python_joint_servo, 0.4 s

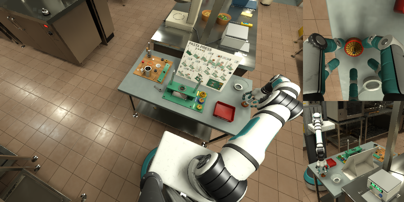R joints 25 76 43 0 61 -61, 718 -305 59, 0 0 -100, 81 58 0, 62, tips 0 -39 146, 37 -12 147, 23 32 147, -23 32 147, -37 -12 147. Torso joints 722. Base. Camera 3 211 890, 43 19 -88, 41 -91 0
arm.servo_j([0.435, 1.329, 0.753, 0.002, 1.061, -1.061])
arm.gripper.move(0.062)
arm.move_thumb(0.000, -0.039, 0.146)
arm.move_index(0.037, -0.012, 0.147)
arm.move_middle(0.023, 0.032, 0.147)
arm.move_ring(-0.023, 0.032, 0.147)
arm.move_little(-0.037, -0.012, 0.147)
torso.move(0.722)
base.move(0.000, 0.000, 0.000)

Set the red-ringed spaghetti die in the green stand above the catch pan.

arm.servo_j([0.434, 1.367, 0.725, 0.002, 1.051, -1.059])
arm.move_middle(0.023, 0.031, 0.147)
